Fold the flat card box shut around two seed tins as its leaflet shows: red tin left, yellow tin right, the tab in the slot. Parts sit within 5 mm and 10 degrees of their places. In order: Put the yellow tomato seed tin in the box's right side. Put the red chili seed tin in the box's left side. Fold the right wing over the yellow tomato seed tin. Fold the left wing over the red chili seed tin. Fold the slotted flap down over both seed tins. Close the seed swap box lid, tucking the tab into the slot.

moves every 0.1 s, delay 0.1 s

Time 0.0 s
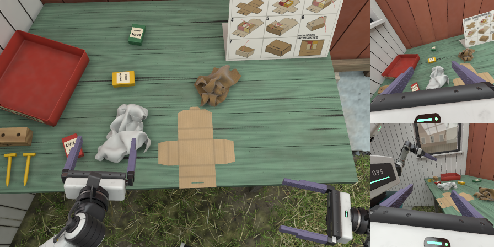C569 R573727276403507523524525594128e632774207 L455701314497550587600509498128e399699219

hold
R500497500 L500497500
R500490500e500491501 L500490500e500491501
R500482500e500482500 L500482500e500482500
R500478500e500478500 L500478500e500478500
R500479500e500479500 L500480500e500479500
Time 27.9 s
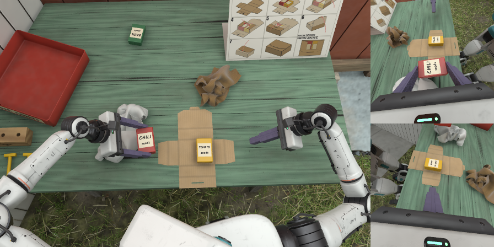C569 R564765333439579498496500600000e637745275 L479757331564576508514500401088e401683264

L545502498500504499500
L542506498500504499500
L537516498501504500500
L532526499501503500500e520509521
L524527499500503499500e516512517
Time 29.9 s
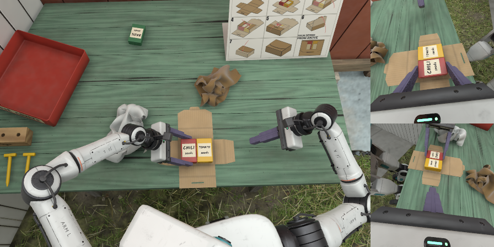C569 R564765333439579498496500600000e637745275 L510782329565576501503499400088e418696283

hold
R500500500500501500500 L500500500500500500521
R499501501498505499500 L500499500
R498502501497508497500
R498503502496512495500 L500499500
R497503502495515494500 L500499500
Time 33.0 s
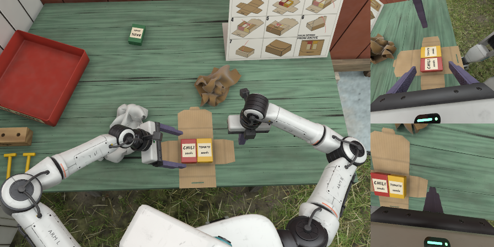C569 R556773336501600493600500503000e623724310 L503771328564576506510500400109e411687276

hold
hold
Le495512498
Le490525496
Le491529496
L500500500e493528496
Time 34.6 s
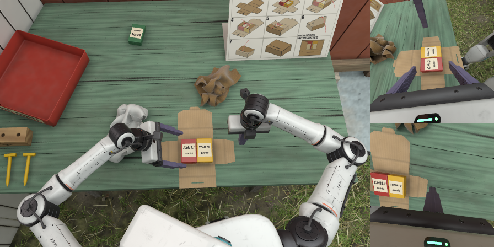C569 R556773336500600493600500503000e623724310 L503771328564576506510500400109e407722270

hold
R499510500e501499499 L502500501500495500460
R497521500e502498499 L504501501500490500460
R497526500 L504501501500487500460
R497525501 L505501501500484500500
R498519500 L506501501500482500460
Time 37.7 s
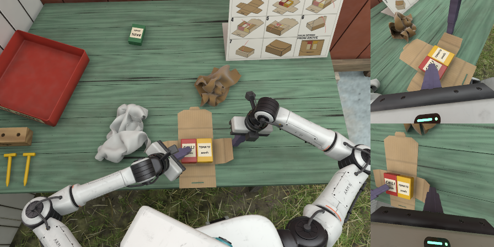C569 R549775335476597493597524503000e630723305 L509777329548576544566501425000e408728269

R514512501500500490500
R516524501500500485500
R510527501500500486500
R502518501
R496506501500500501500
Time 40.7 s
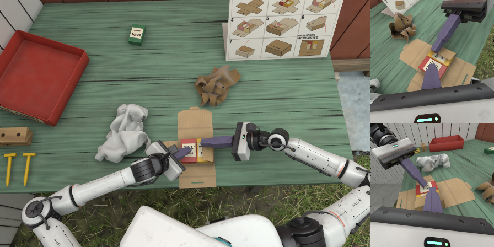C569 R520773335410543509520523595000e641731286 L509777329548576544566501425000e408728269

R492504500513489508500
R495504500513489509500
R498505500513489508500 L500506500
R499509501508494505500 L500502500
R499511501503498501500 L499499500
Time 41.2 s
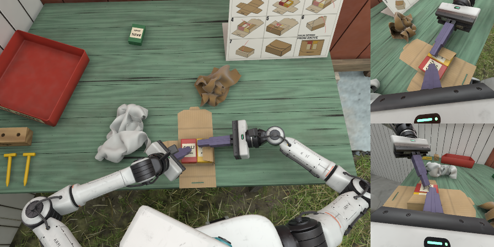C569 R517776335404529499500503600000e635744283 L509777329548576543566500425000e408728269

R500508500 L498495499499499500500
L496491500500497500500
L490492501500493500500
L483493501500488500500
L478495500500485500500
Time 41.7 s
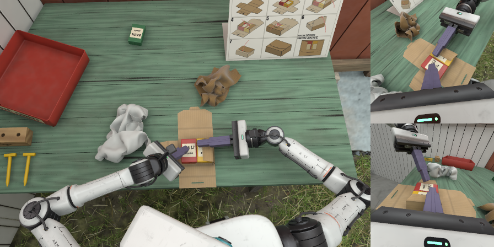C569 R517776335404528499499502600000e634744283 L504773329543576548574500433000e406727267

L475497499500483500500
L474498499500482500500
R500508500 L474498500500482500500e494500493
L474499499499482500500
L475501499499483500500
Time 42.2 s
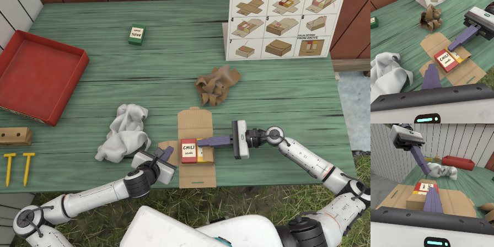C569 R517776335404528499500502600000e634744283 L490772328525576559592500461000e403728263

L477506499500483500500
L479510500500482500500
L483515500500482500500
L485519500500483501500
L488520499500487501500
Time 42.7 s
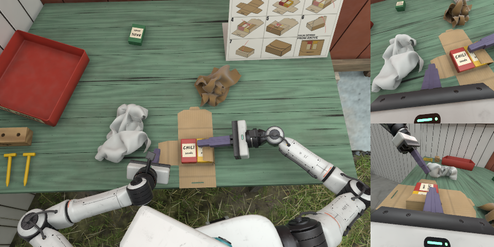C569 R517776335404528499500502600000e634744283 L479778327504576565600500493000e405735261

L491519500500490500500
L495515500499494500500
L498510500
L500505500500500500500
L500502501
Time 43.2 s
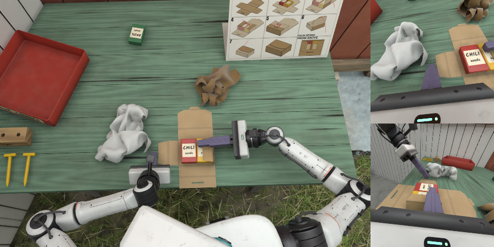C569 R517776335404528499499502600000e634744283 L477785327498576564600500503000e407739260

hold
hold
L503501501e502498504
L506501501
L506501501
L503500500
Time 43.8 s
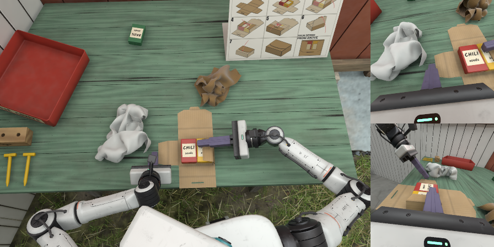C569 R517776335404528499499502600000e634744283 L478785327498576565600500503000e408739262

L503499500500500496500
L503496500500500491500
L504489500500501487500
L507480500500501485500
L513475501501501485500
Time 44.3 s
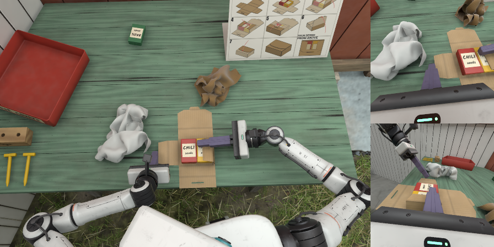C569 R517776335404528499499502600000e634744283 L479781327508576564599487503000e403737256

L517476501501501489500
L504492500500500500500
L488511500500500510500
L485525500500500514500e506502506
L490528501500500514500
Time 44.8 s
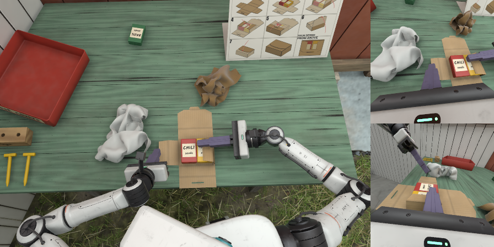C569 R517776335404528499500502600000e634744283 L479778327509576565599485503000e403736258

L498518501
L504506500499500499500
L505497501500500491500
L504492501500500486500
L505489501500500484500
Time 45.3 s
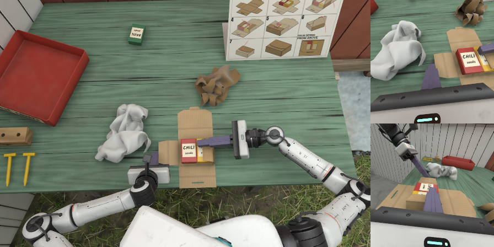C569 R517776335404528499499502600000e634744283 L479783327509576565599486503000e403737255

L506488501500500484500
L508487501501500484500
L509487500501500485500
L511488500500500488500
L513488501500500493500
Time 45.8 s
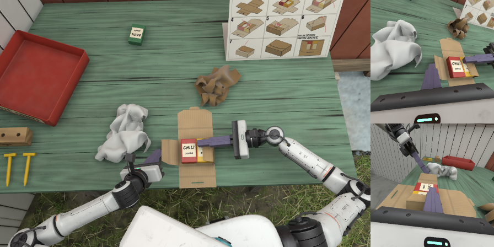C569 R517776335404528499500502600000e634744283 L483776327530570565591458503000e397735247

L515489501500500502500e509500520
L516490502500500510500
L518491502500500515500
L519493501499500517500
L520495501499500518500
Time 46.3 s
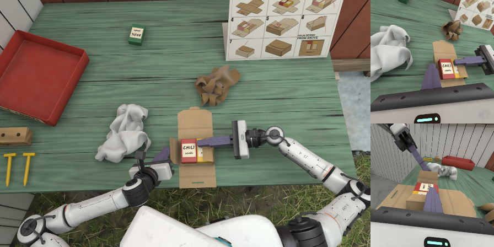C569 R517776335404528499500502600000e634744283 L492770327521573565595470502000e409736265

L520497501500500518500
L519499501500502517500e539483539
L518502501500506514500e528477530
L515505501500512508500e508484512
L513508500499516502500
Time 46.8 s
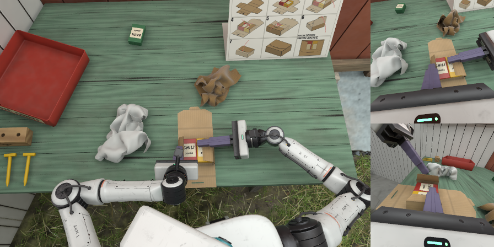C569 R517776335404528499499502600000e634744283 L503769328504576565600500493000e426728283

L510509499500518500500
L509509499500519500500
L509509498499519500500
L507508498499518500500
L502507499500518500500
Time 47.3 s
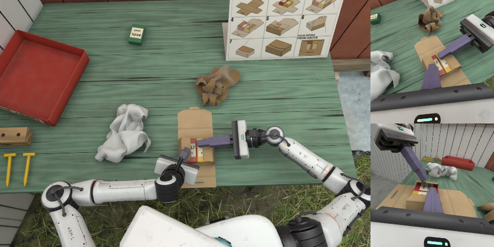C569 R517776335404528499499502600000e634744283 L508773327524577560593501462000e417727277

R500507500 L496505500500517500500
R500501500501499501500 L495505501499510500500e486499488
R497495500502498504500 L498507501499503500500
R482491500502498507500 L499505501500500500500
R468492499501499509500 L498503501
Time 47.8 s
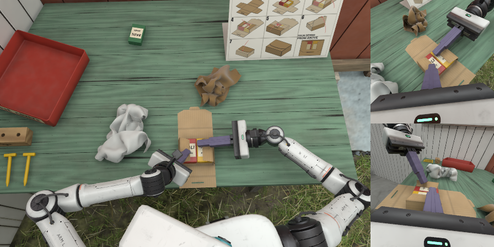C569 R516774335403523498498500600000e631748283 L508776326536576554583500445000e411726272

R470497499500500506500e482516506
R481502500
R491507500
R497511500
R500509500 L499500501
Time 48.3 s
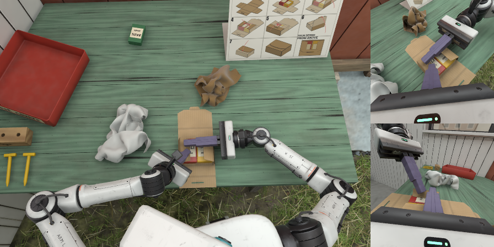C569 R505774334401515497497499600000e625754284 L507776326536576554583500444000e410726272

R501509499 L499496501
L500493499500501500500
R500509499 L500491497500503499500
L500492492500506499500
L501495486501511498500
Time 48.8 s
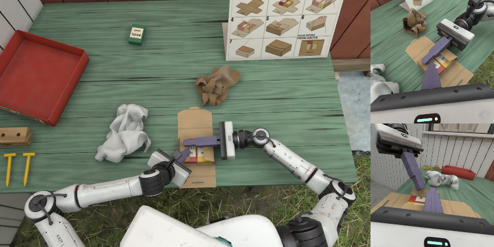C569 R505774334401514497497499600000e624754284 L507772324539576552580500441000e408724271

L501499482501514498500
L501502479501516498500
L502503477501517497500
L501503477501517497500e483490482
L501502478501517497500e486488485
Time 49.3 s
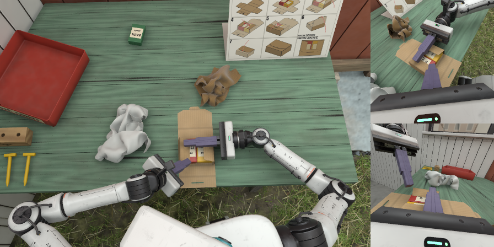C569 R505774334401514497497499600000e624754284 L508772314555573541562498421000e399721262

L501502478501517497500e488490486
L501503477501517497500e490492487
L500503477501517497500e491490489
L500505479502517497500
L500508481502517498500
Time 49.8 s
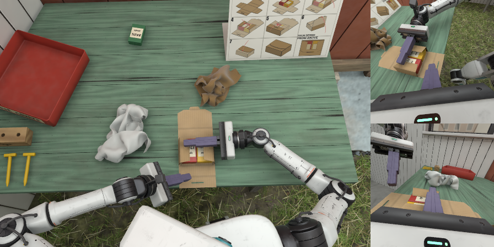C569 R505774334401514497497499600000e624754284 L509773301569568523534498406000e394716255

L500511483501517498500
L500515486501516497500
L501517489501513497500
L500516492501510498500
L500513496
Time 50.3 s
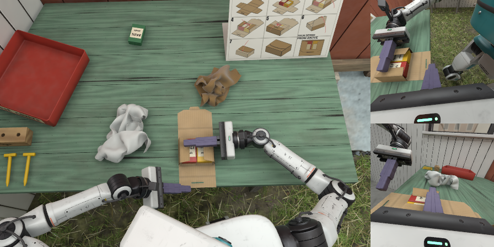C569 R505774334401514497497499600000e624754284 L509781293576564505506500400000e394720254

L500510498500502500500
hold
hold
hold
L500500504
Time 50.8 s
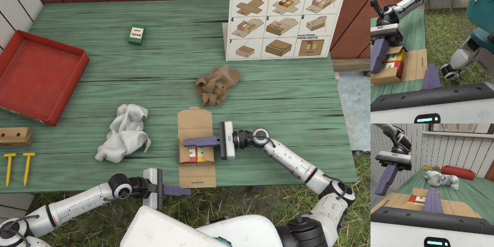C569 R505774334401514497497499600000e624754284 L509784292577564502503500400000e395722254

L500501506
L500501506
L499501504501500500500
L499500502504500501500
L499497502508500501500
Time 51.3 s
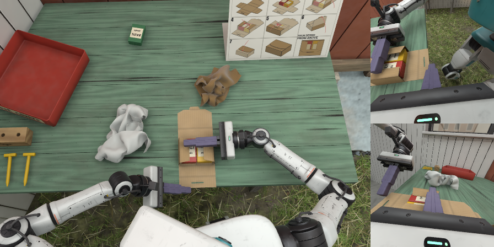C569 R505774334401514497497499600000e624754284 L509784294576564504503503400000e395722254

L499487504512500500500e495491494
L499478507514500500500e493487493
L499472514514500500500e495486496
L500474517511500500500
L500492504500500500500
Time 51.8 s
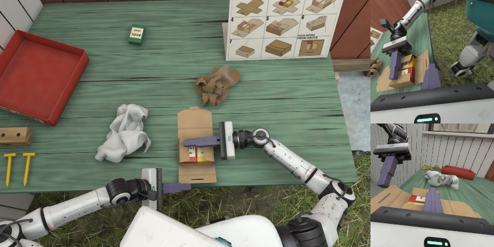C569 R505774334401514497497499600000e624754284 L509773298576563518502525403000e392716252

L500513488490500499500
L500526485485500499500
L500530490485500500500
L501520499493500500500
L500507505501500500500
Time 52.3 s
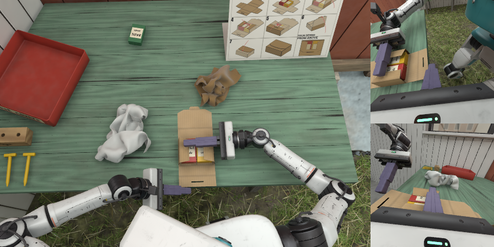C569 R505774335401514497497499600000e624754284 L509783293576564505502505400000e395721254

L499497506509500500500
L499492505514500500500
L499488506516499500500
L499486508516500501500
L499485509516500501500e496496493
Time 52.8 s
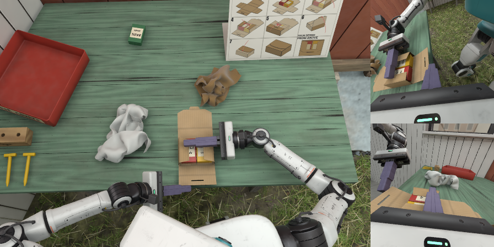C569 R505774334401514497497499600000e624754284 L509779296576562521502529404000e392720250

L500485511515500500500e497500493
L500486513511500499500e498501495
L500487514507500500500e499497501
L500488516499500500500e502487512
L499489518490500500500e505480520
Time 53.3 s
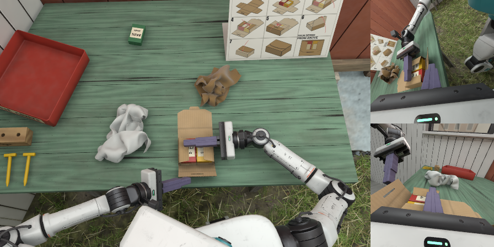C569 R505774334401514497497499600000e624754284 L509770304576558529503542409000e392717250

L499491521484500500500
L499493522482500500500
L499495522483500499500
L499498520484500499500
L500502517487500500500
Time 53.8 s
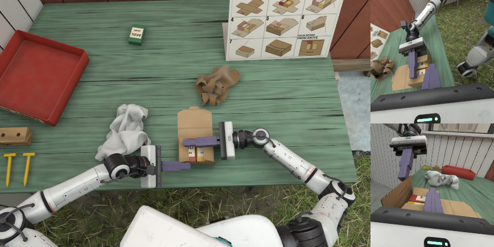C569 R505774334401514498497499600000e624754284 L508767314576564511502514401000e398712262

L500506514490499500500
L500509511492499500500
L499511508493500500500
L500512504
L500513501
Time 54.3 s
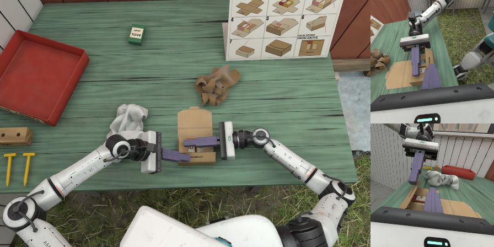C569 R505774334401514497497499600000e624754284 L508770319577564502502501400000e402715268

L500512499
L499510499
L499510499
L500510499
L500509499
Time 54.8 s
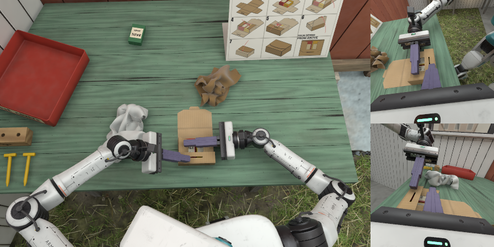C569 R505774334401514497497499600000e624754284 L509773319577564502502501400000e403717268

hold
hold
R500501500499500498540 L498507499
R501495501499500497500
R504488506500500493500
R508486511501500489500
